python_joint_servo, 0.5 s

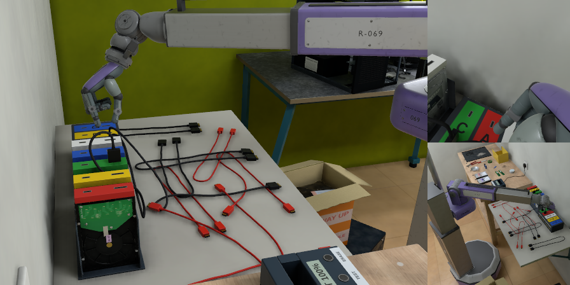R joints 54 85 266 34 -72 -33, 602 -542 149, 0 40 -92, 94 -32 -14, 9, tips 15 28 122, 15 67 123, 6 37 86, -9 32 78, -19 32 71. Torso joints 705. Base. Camera 1006 476 604, -52 -74 -43, -82 57 2
arm.servo_j([0.934, 1.489, 0.266, 0.587, -1.265, -0.573])
arm.gripper.move(0.009)
arm.move_thumb(0.015, 0.028, 0.122)
arm.move_index(0.015, 0.067, 0.123)
arm.move_middle(0.006, 0.037, 0.086)
arm.move_ring(-0.009, 0.032, 0.078)
arm.move_little(-0.019, 0.032, 0.071)
torso.move(0.705)
base.move(0.000, 0.000, 0.000)

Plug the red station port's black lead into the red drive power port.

arm.servo_j([0.894, 1.528, 0.201, 0.372, -1.220, -0.364])
arm.gripper.move(0.011)
arm.move_thumb(0.015, 0.026, 0.122)
arm.move_index(0.015, 0.069, 0.123)
arm.move_middle(0.006, 0.036, 0.086)
arm.move_little(-0.018, 0.032, 0.071)
